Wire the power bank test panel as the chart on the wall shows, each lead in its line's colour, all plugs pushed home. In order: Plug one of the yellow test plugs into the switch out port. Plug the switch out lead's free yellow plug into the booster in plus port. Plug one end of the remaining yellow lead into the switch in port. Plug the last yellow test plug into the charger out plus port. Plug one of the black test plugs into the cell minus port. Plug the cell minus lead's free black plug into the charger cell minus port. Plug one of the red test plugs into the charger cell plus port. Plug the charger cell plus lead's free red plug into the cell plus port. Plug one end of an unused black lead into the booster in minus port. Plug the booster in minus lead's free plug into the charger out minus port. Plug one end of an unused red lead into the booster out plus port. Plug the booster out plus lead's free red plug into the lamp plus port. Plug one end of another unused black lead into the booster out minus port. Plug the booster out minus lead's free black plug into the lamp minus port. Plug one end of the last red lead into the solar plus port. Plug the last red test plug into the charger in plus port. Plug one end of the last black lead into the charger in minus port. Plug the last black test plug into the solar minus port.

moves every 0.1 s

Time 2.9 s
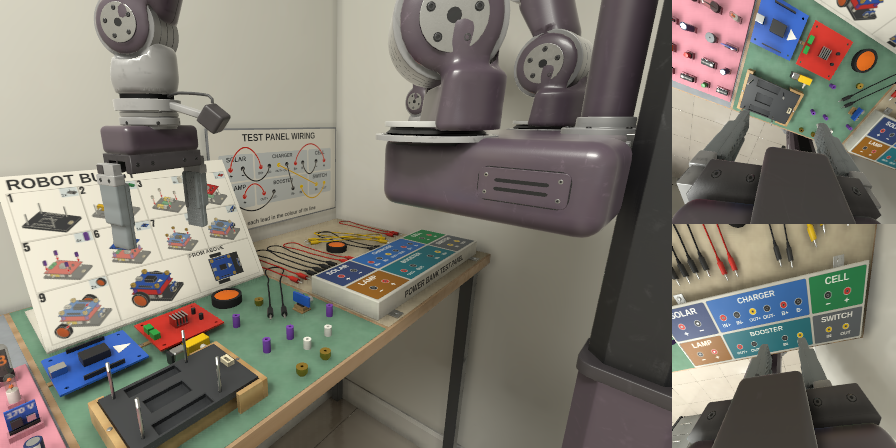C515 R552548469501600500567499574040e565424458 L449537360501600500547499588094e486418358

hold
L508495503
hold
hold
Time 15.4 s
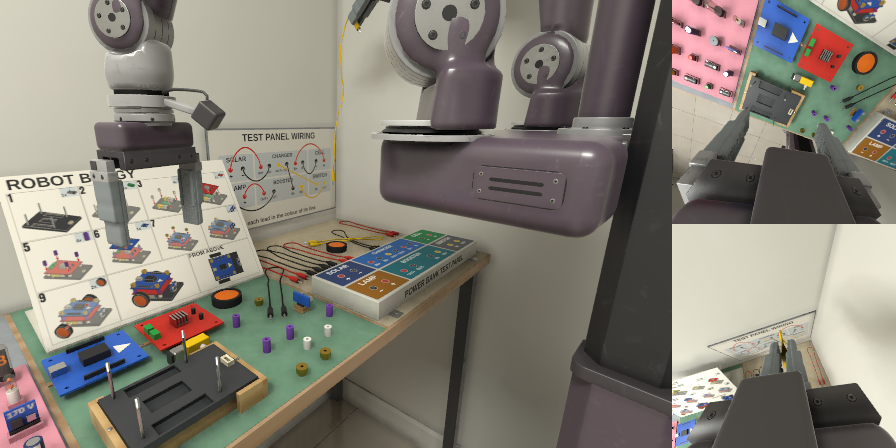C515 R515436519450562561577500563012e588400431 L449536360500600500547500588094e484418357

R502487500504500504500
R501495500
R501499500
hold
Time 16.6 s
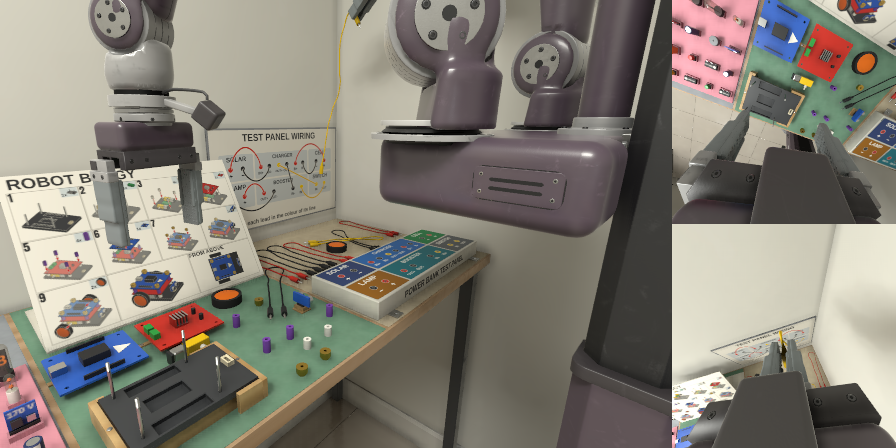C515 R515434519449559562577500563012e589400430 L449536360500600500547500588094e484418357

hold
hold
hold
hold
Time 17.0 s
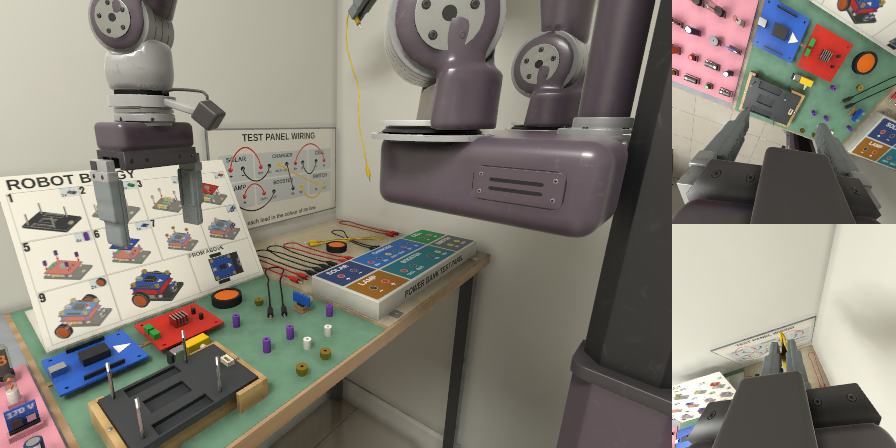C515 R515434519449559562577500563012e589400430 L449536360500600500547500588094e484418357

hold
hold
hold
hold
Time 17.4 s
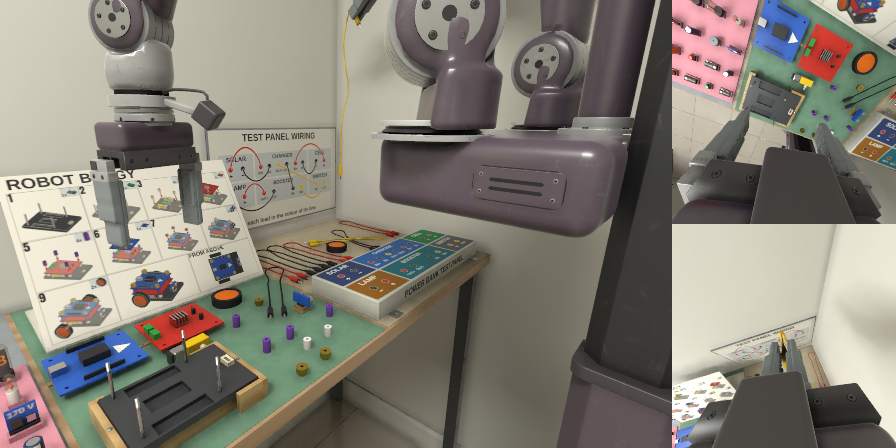C515 R515434519449559562577500563012e589400430 L449536360500600500547500588094e484418357

hold
hold
hold
hold
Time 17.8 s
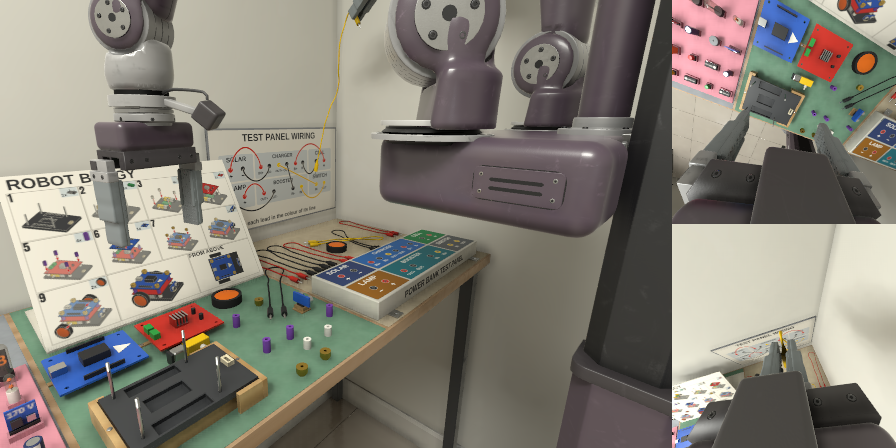C515 R515434519449559562577500563012e589400430 L449536360500600500547500588094e484418357

hold
hold
hold
hold
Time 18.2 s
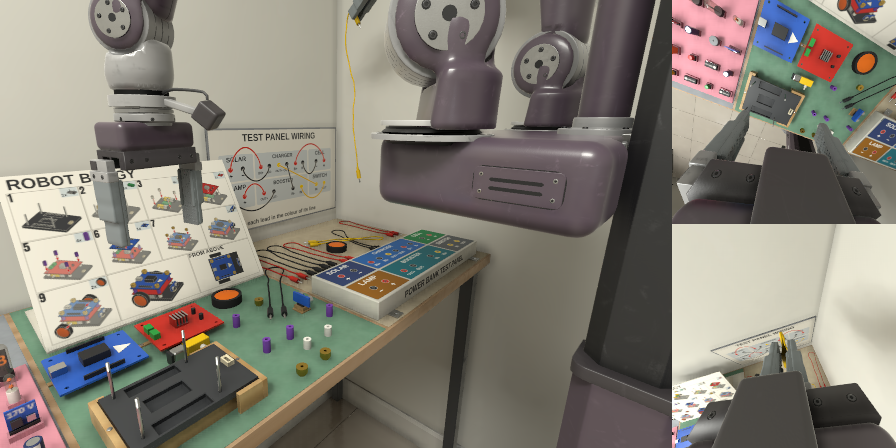C515 R515434519449559562577500563012e589400430 L449536360500600500547500588094e484418357

hold
hold
hold
hold
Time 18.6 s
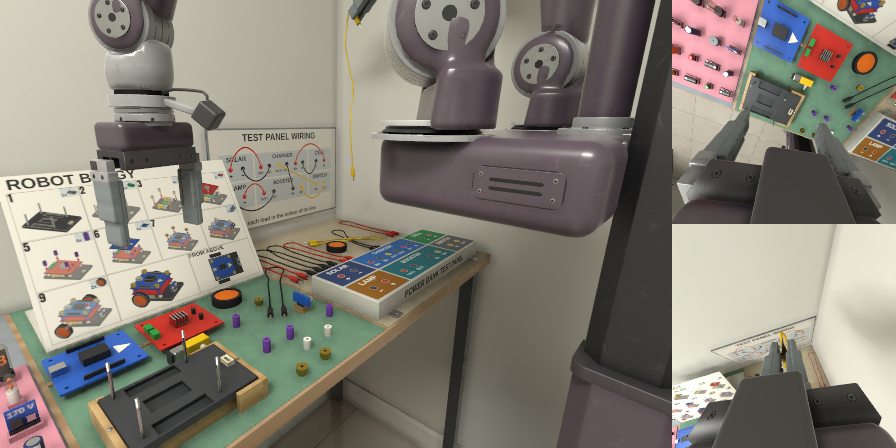C515 R515434519449559562577500563012e589400430 L449536360500600500547500588094e484418357

hold
hold
hold
hold
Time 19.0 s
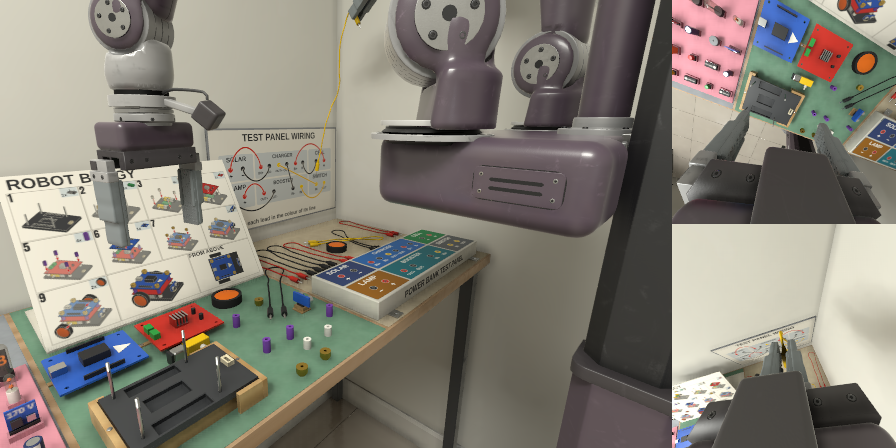C515 R515434519449559562577500563012e589400430 L449536360500600500547500588094e484418357

hold
hold
hold
hold
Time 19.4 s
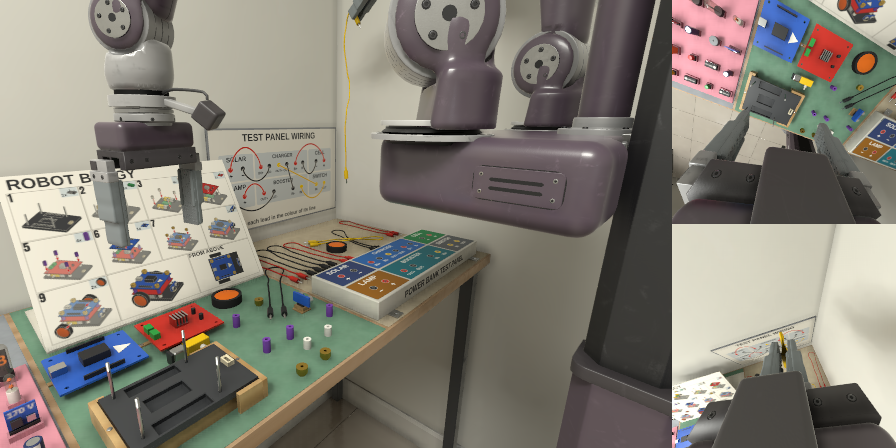C515 R515434519449559562577500563012e589400430 L449536360500600500547500588094e484418357

hold
hold
hold
hold
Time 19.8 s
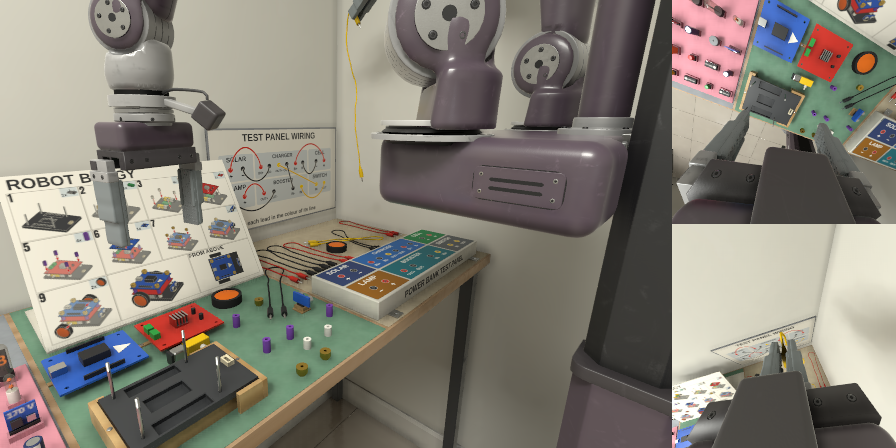C515 R515434519449559562577500563012e589400430 L449536360500600500547500588094e484418357

hold
hold
hold
hold
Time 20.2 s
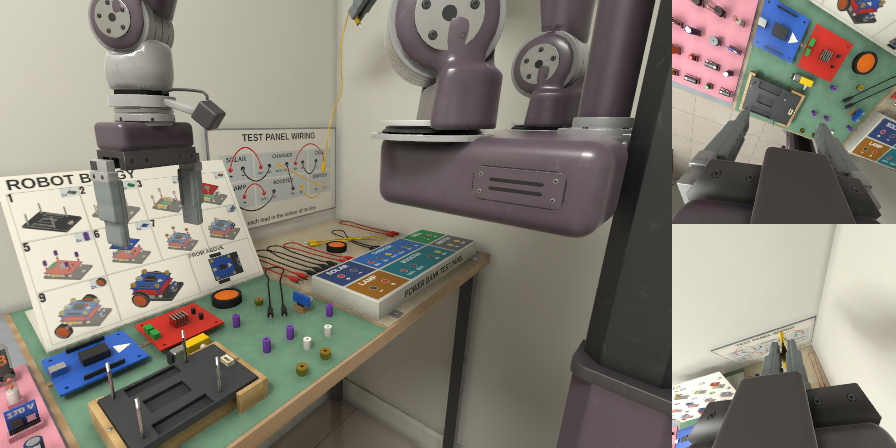C515 R515434519449559562577500563012e589400430 L449536360500600500547500588094e484418357

hold
hold
hold
hold
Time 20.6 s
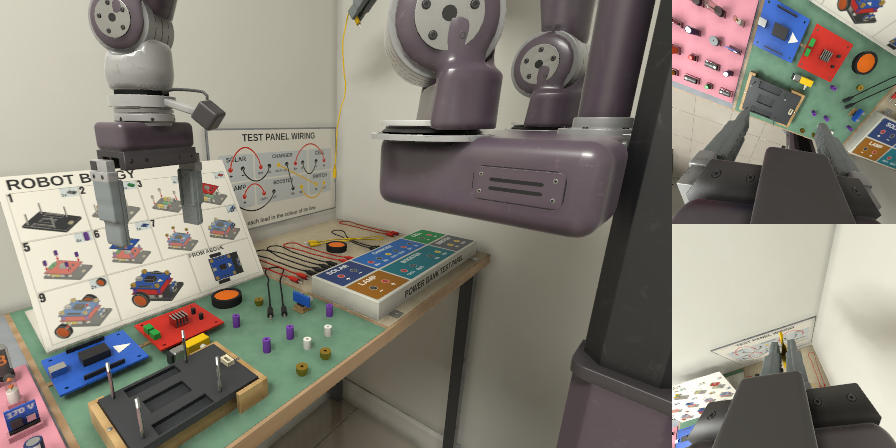C515 R515434519449559562577500563012e589400430 L449536360500600500547500588094e484418357

hold
hold
hold
hold
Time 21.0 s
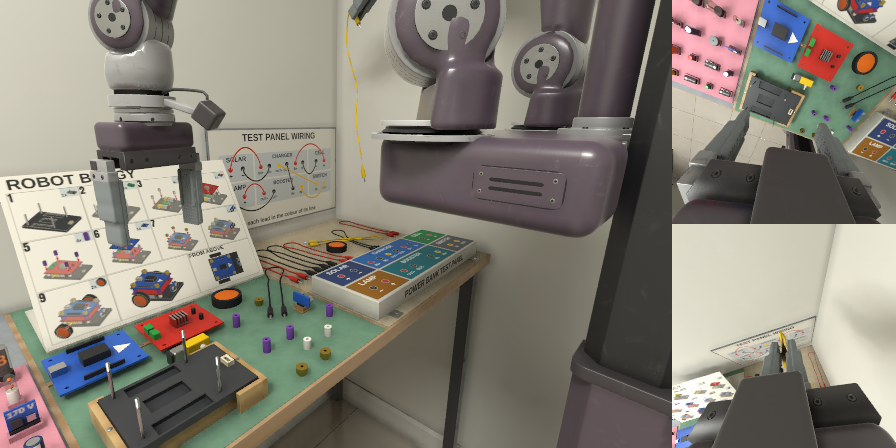C515 R515434519449559562577500563012e589400430 L449536360500600500547500588094e484418357

hold
hold
hold
hold
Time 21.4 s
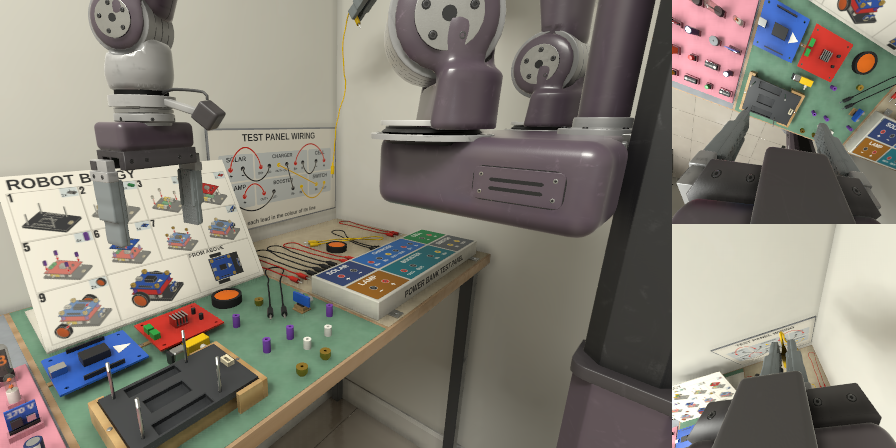C515 R515434519449559562577500563012e589400430 L449536360500600500547500588094e484418357

hold
hold
hold
hold
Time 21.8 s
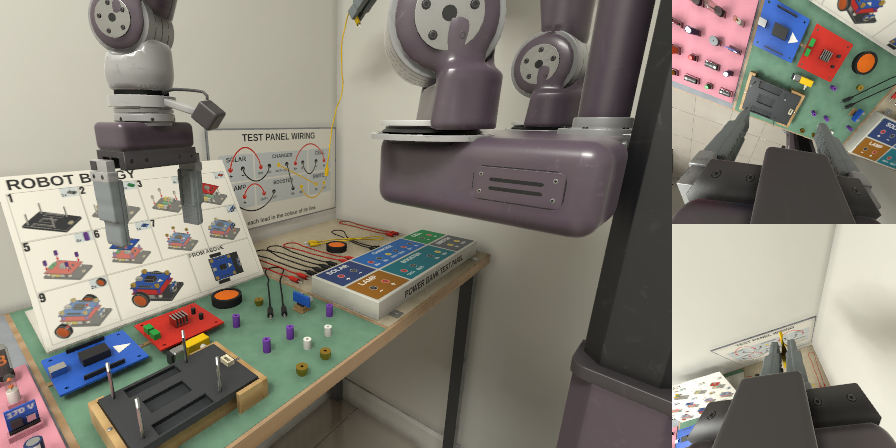C515 R515434519449559562577500563012e589400430 L449536360500600500547500588094e484418357

hold
hold
hold
hold
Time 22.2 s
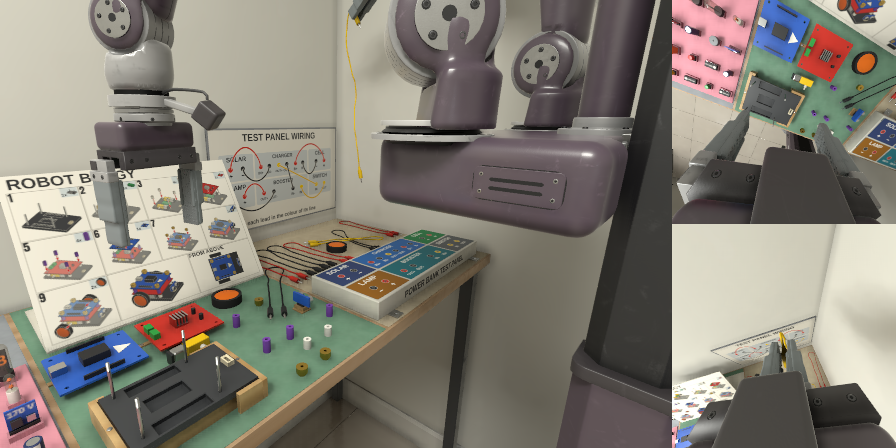C515 R515434519449559562577500563012e589400430 L449536360500600500547500588094e484418357

hold
hold
hold
hold
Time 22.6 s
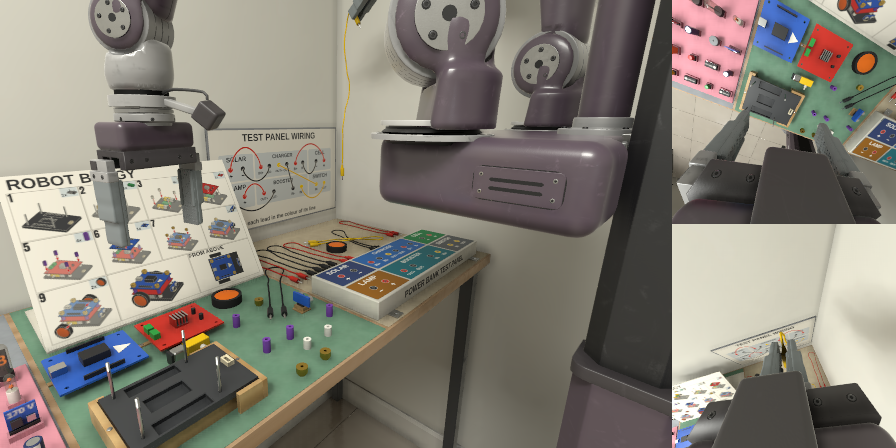C515 R515434519449559562577500563012e589400430 L449536360500600500547500588094e484418357

hold
hold
hold
hold
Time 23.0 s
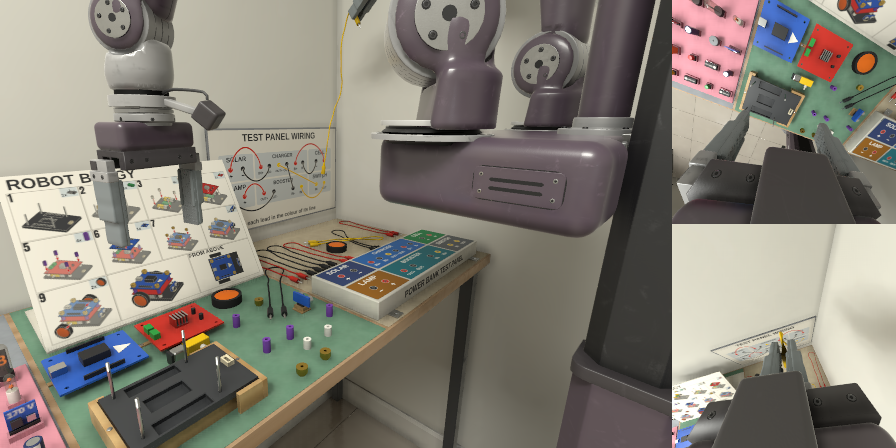C515 R515434519449559562577500563012e589400430 L449536360500600500547500588094e484418357

hold
hold
hold
hold
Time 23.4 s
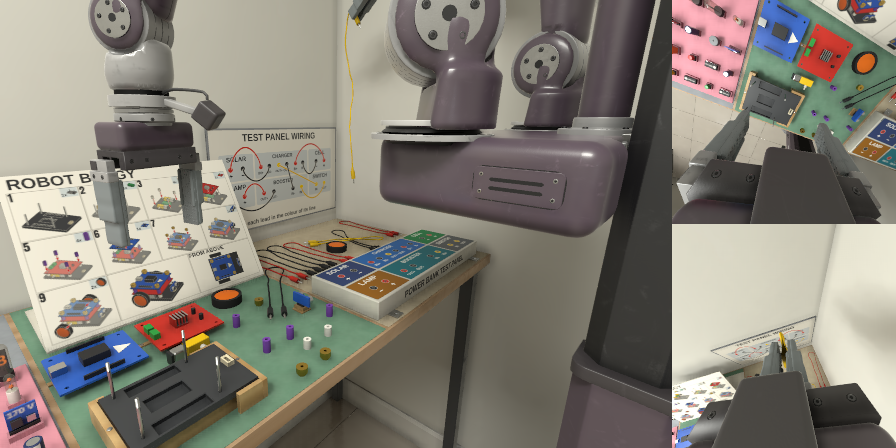C515 R515434519449559562577500563012e589400430 L449536360500600500547500588094e484418357

hold
hold
hold
hold
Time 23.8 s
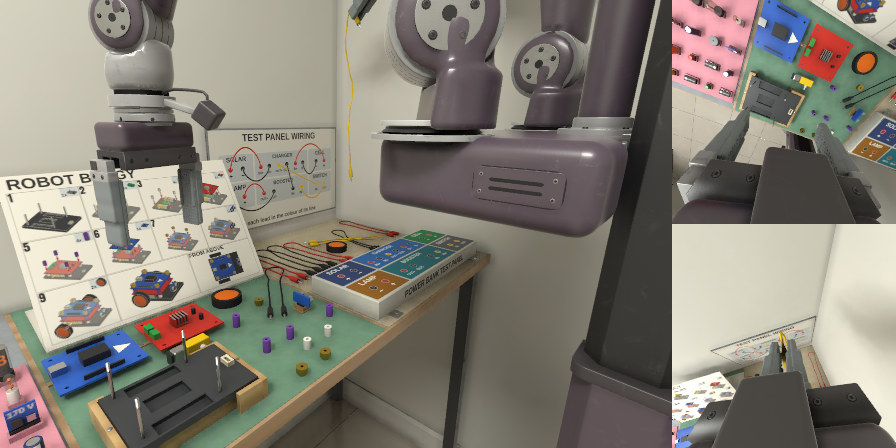C515 R515434519449559562577500563012e589400430 L449536360500600500547500588094e484418357

hold
hold
hold
hold
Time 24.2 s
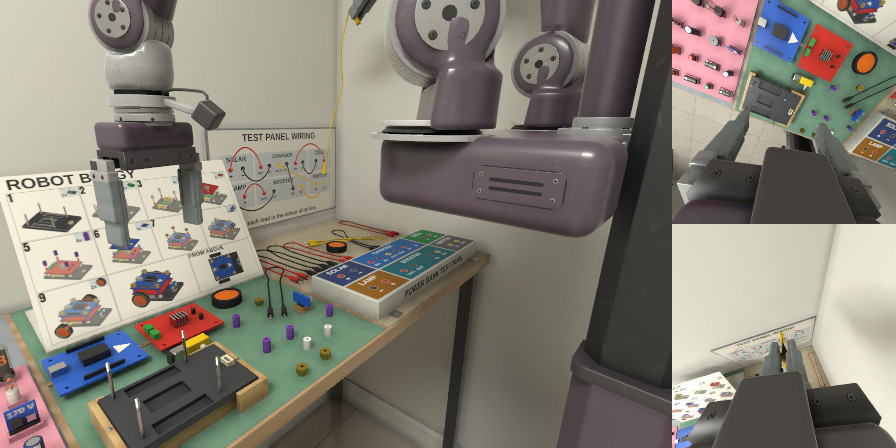C515 R515434519449559562577500563012e589400430 L449536360500600500547500588094e484418357

hold
hold
hold
hold
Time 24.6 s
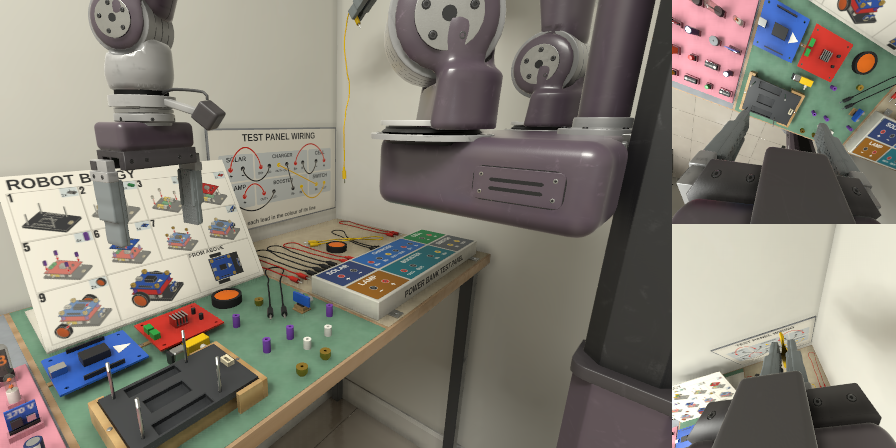C515 R515434519449559562577500563012e589400430 L449536360500600500547500588094e484418357

hold
hold
hold
hold
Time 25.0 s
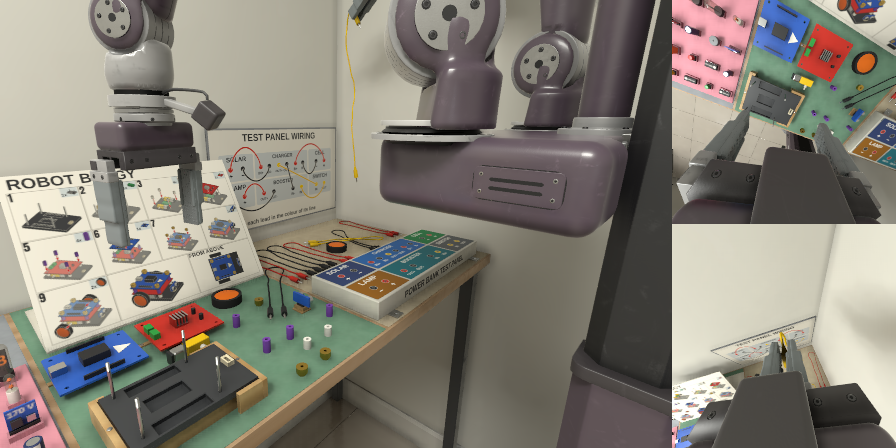C515 R515434519449559562577500563012e589400430 L449536360500600500547500588094e484418357

hold
hold
hold
hold
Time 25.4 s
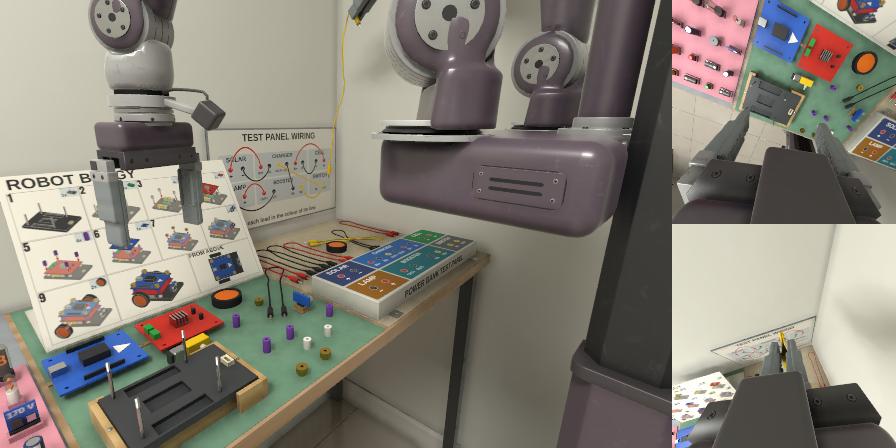C515 R515434519449559562577500563012e589400430 L449536360500600500547500588094e484418357

hold
hold
hold
hold
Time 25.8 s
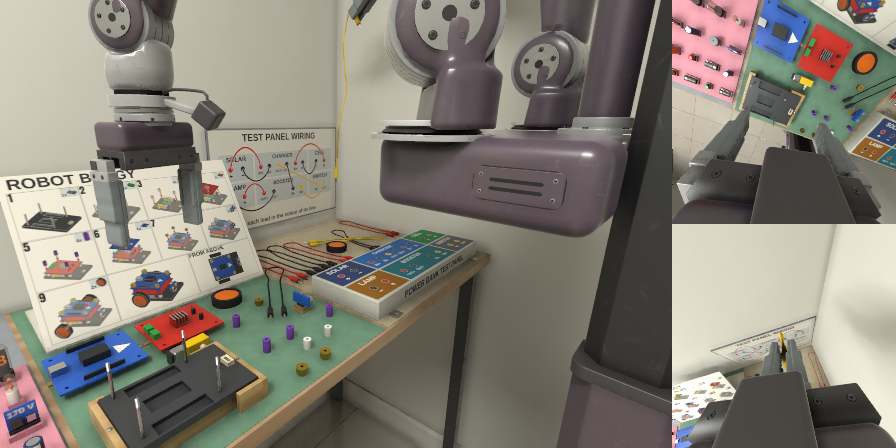C515 R515434519449559562577500563012e589400430 L449536360500600500547500588094e484418357

hold
hold
hold
hold
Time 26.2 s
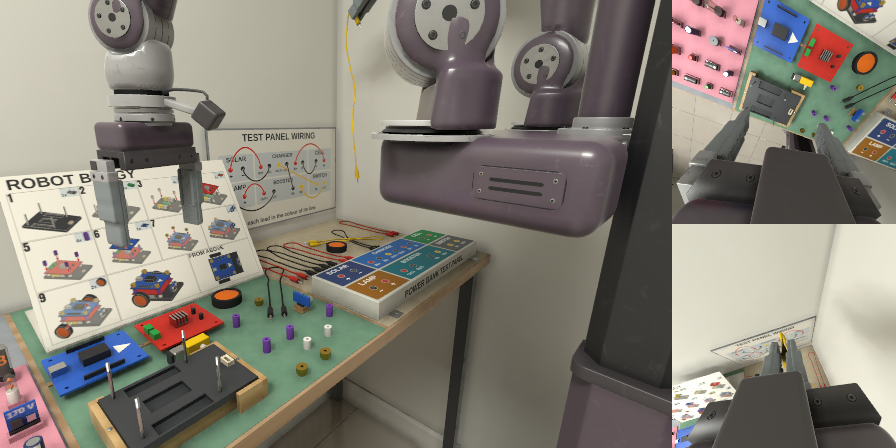C515 R515434519449559562577500563012e589400430 L449536360500600500547500588094e484418357

hold
hold
hold
hold
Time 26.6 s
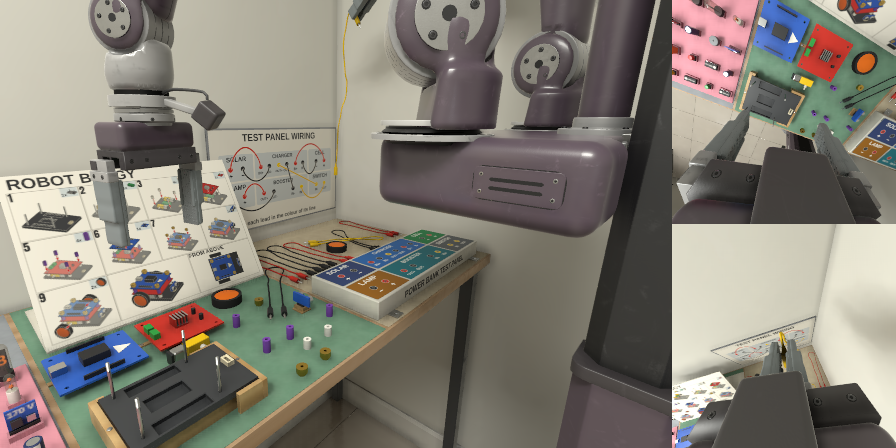C515 R515434519449559562577500563012e589400430 L449536360500600500547500588094e484418357

hold
hold
hold
hold
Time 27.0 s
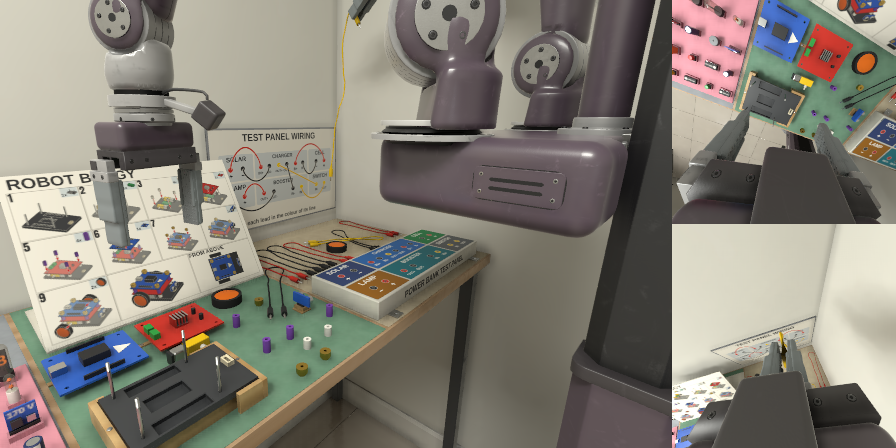C515 R515434519449559562577500563012e589400430 L449536360500600500547500588094e484418357

hold
hold
hold
hold
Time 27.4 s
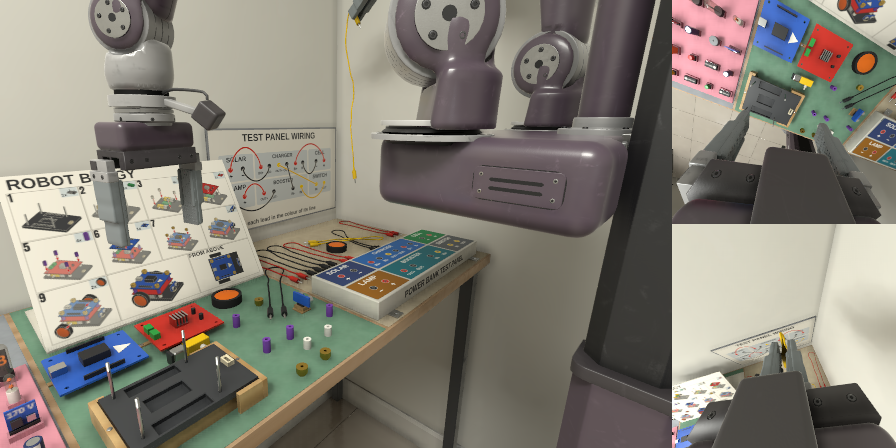C515 R515434519449559562577500563012e589400430 L449536360500600500547500588094e484418357

hold
hold
hold
hold
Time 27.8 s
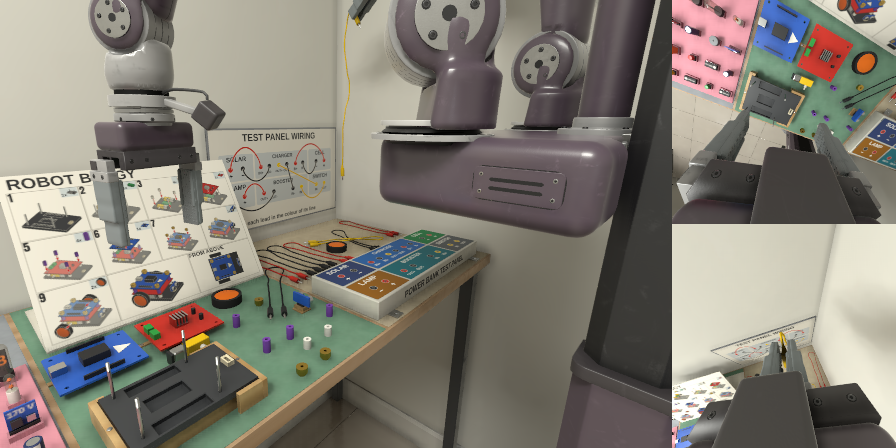C515 R515434519449559562577500563012e589400430 L449536360500600500547500588094e484418357

hold
hold
hold
hold
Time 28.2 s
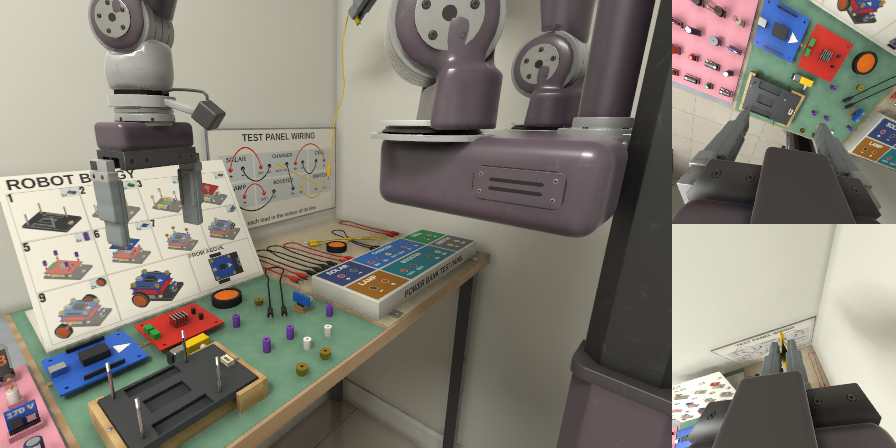C515 R515434519449559562577500563012e589400430 L449536360500600500547500588094e484418357

hold
hold
hold
hold
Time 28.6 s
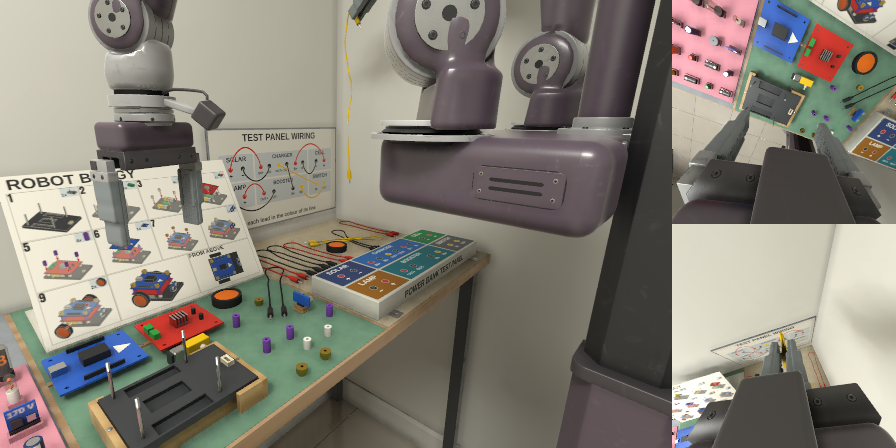C515 R515434519449559562577500563012e589400430 L449536360500600500547500588094e484418357

hold
hold
hold
hold
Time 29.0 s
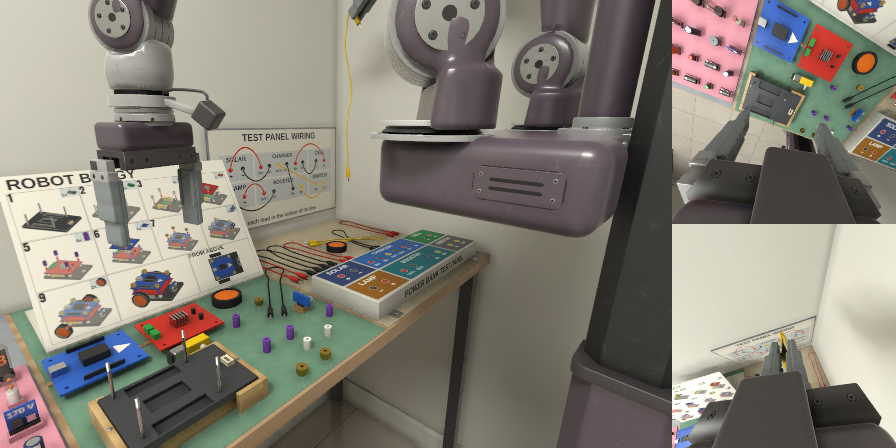C515 R515434519449559562577500563012e589400430 L449536360500600500547500588094e484418357

hold
hold
hold
hold
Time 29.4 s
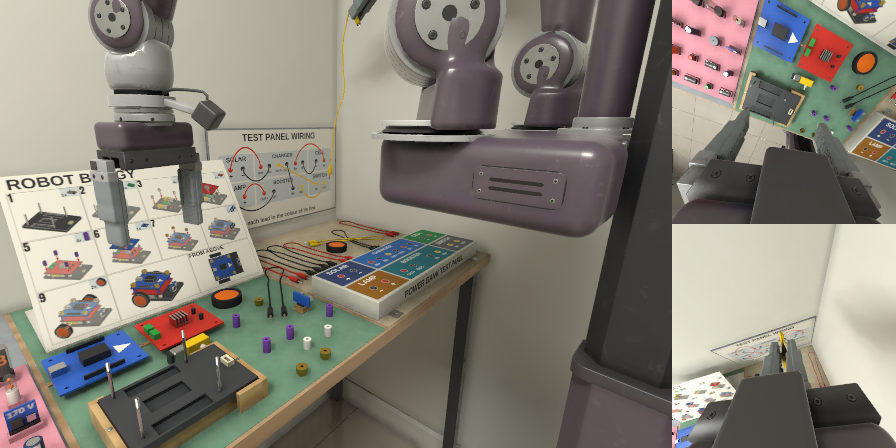C515 R515434519449559562577500563012e589400430 L449536360500600500547500588094e484418357

hold
hold
hold
hold
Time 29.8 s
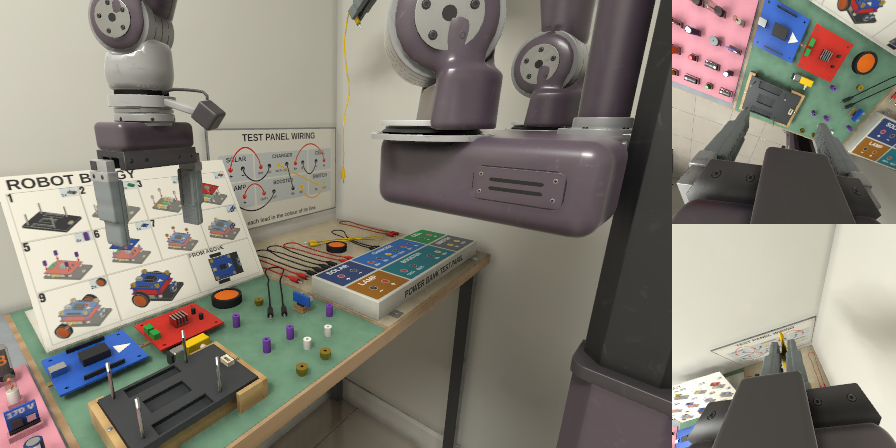C515 R515434519449559562577500563012e589400430 L449536360500600500547500588094e484418357

hold
hold
hold
hold
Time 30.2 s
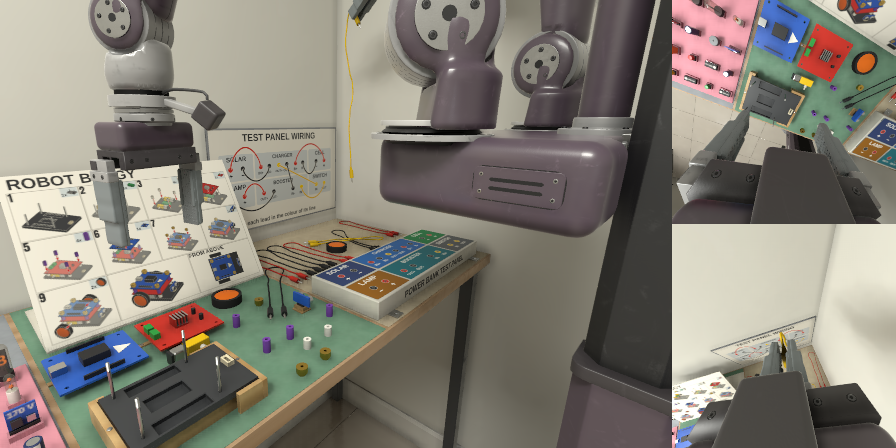C515 R515434519449559562577500563012e589400430 L449536360500600500547500588094e484418357

hold
hold
hold
hold
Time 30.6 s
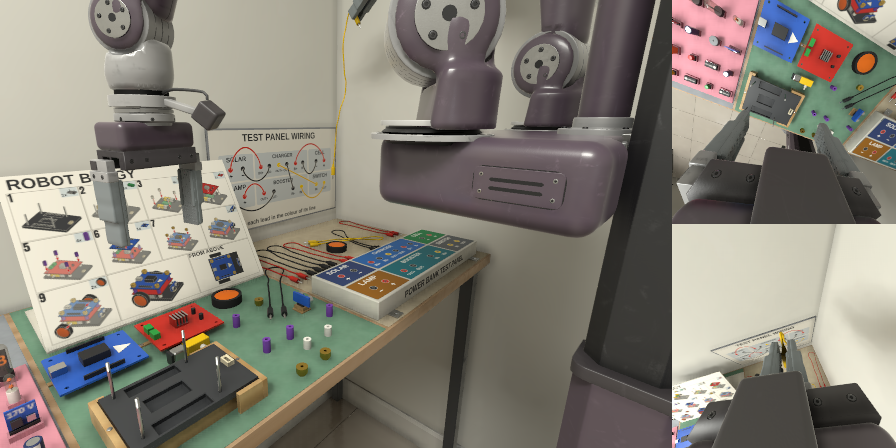C515 R515434519449559562577500563012e589400430 L449536360500600500547500588094e484418357

hold
hold
hold
hold
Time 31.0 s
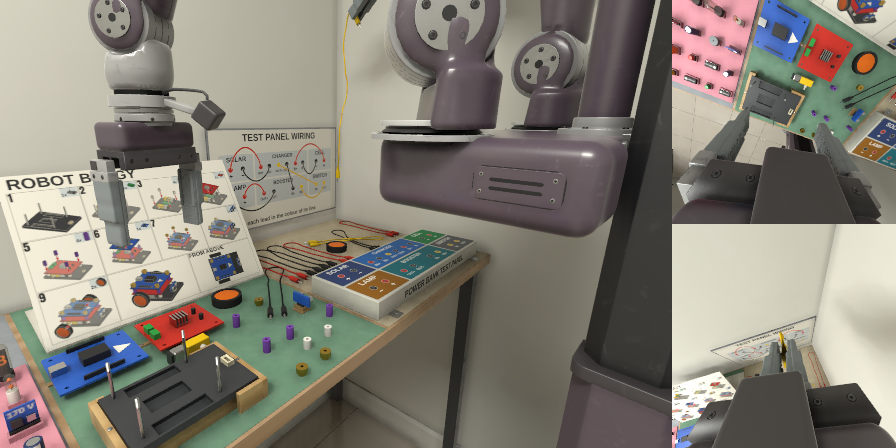C515 R515434519449559562577500563012e589400430 L449536360500600500547500588094e484418357

hold
hold
hold
hold
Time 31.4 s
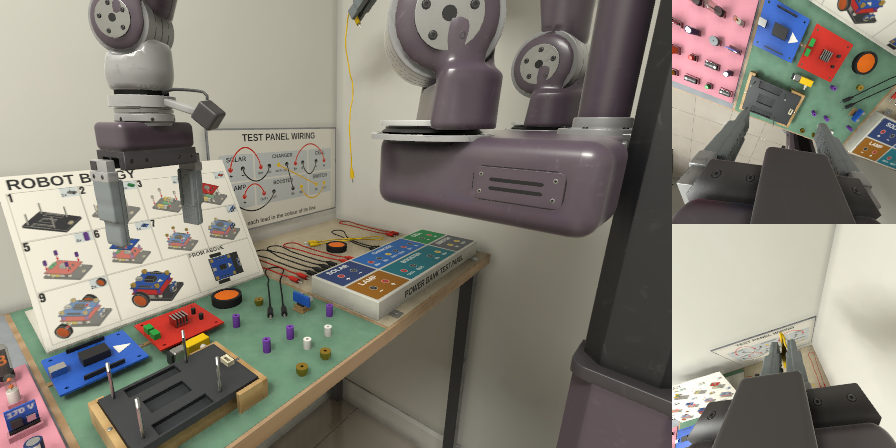C515 R515434519449559562577500563012e589400430 L449536360500600500547500588094e484418357

hold
hold
hold
hold
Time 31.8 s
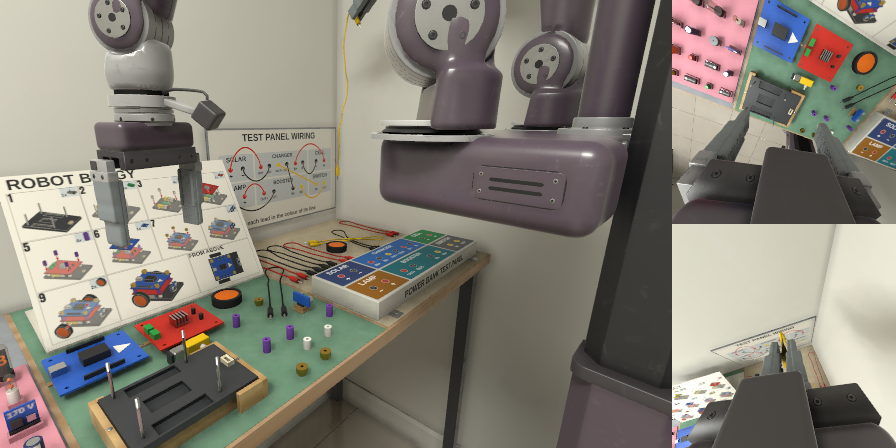C515 R515434519449559562577500563012e589400430 L449536360500600500547500588094e484418357

hold
hold
hold
hold
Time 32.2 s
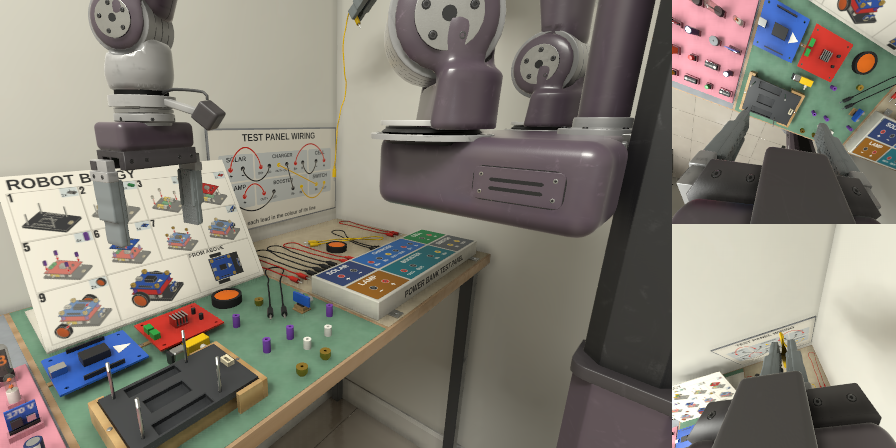C515 R515434519449559562577500563012e589400430 L449536360500600500547500588094e484418357

hold
hold
hold
hold
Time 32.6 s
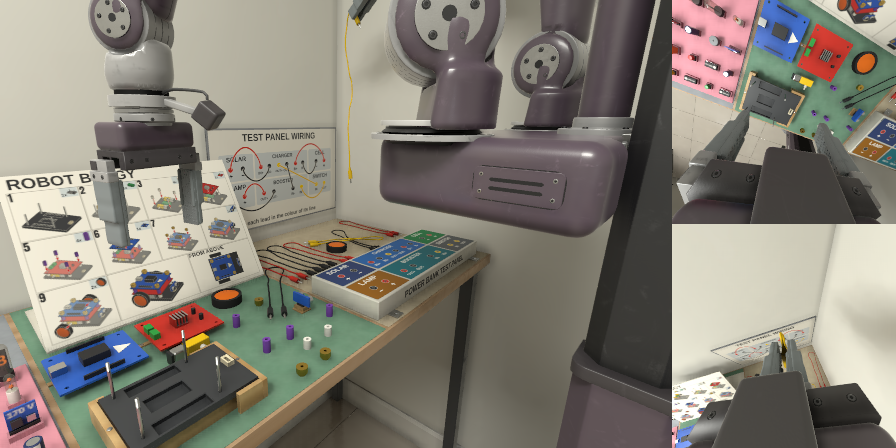C515 R515434519449559562577500563012e589400430 L449536360500600500547500588094e484418357

hold
hold
hold
hold
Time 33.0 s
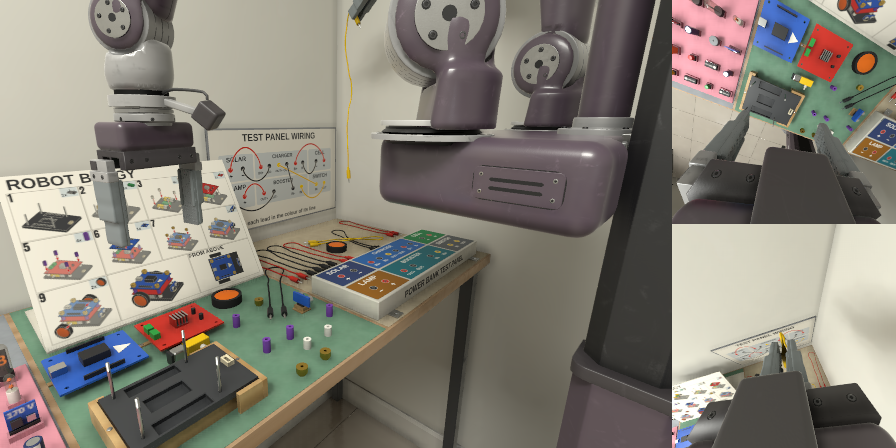C515 R515434519449559562577500563012e589400430 L449536360500600500547500588094e484418357

hold
hold
hold
hold
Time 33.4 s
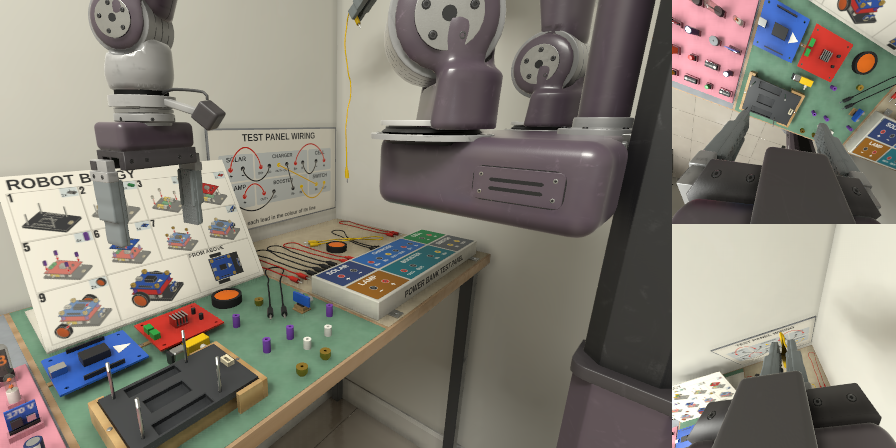C515 R515434519449559562577500563012e589400430 L449536360500600500547500588094e484418357

hold
hold
hold
hold
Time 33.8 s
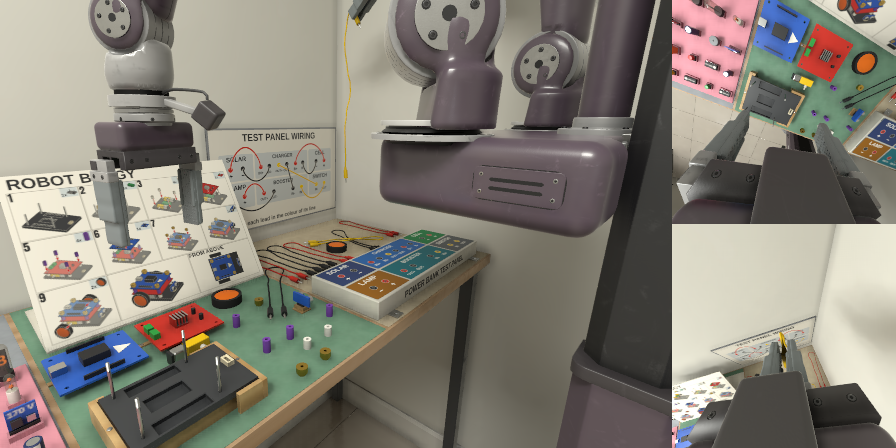C515 R515434519449559562577500563012e589400430 L449536360500600500547500588094e484418357

hold
hold
hold
hold
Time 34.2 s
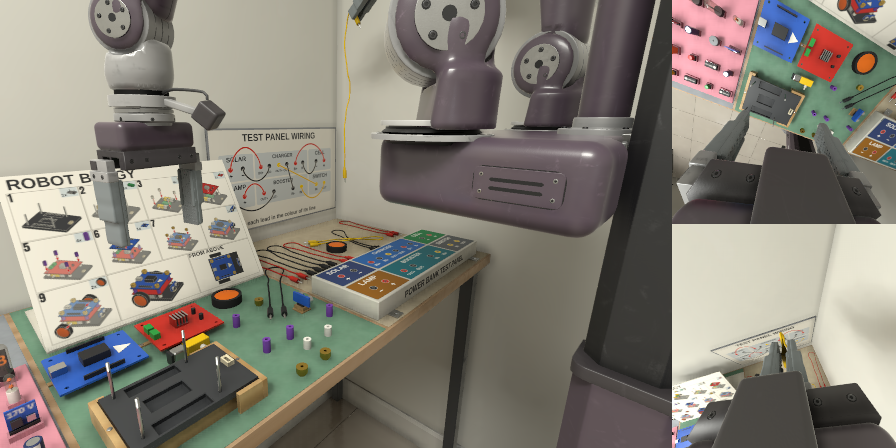C515 R515434519449559562577500563012e589400430 L449536360500600500547500588094e484418357

hold
hold
hold
hold
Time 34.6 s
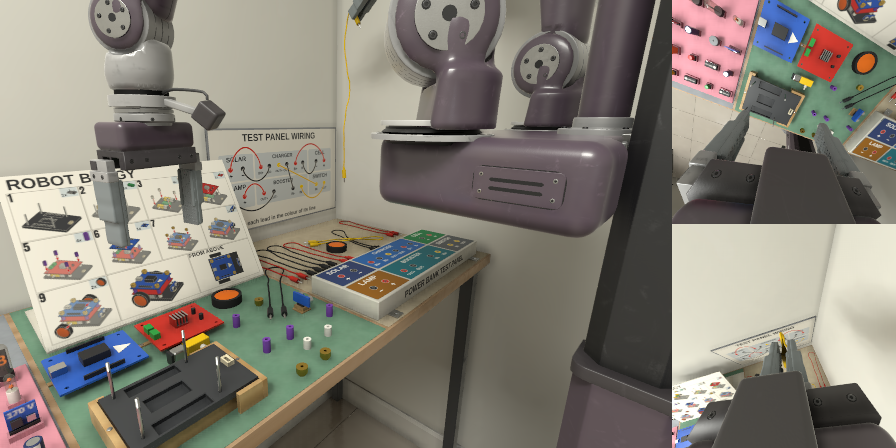C515 R515434519449559562577500563012e589400430 L449536360500600500547500588094e484418357

hold
hold
hold
hold
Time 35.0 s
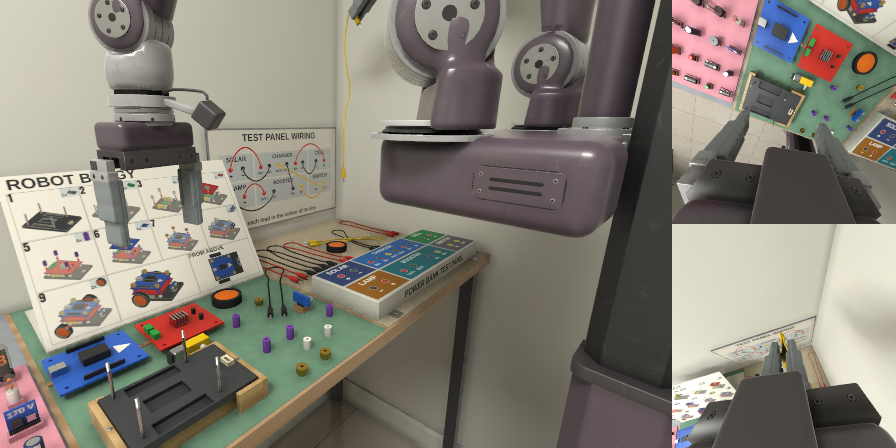C515 R515434519449559562577500563012e589400430 L449536360500600500547500588094e484418357

hold
hold
hold
hold
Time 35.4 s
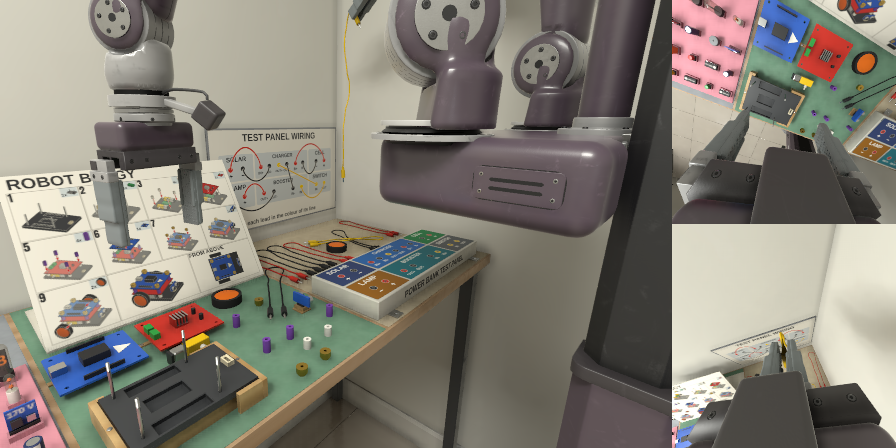C515 R515434519449559562577500563012e589400430 L449536360500600500547500588094e484418357

hold
hold
R503508494
R505517488499499499500
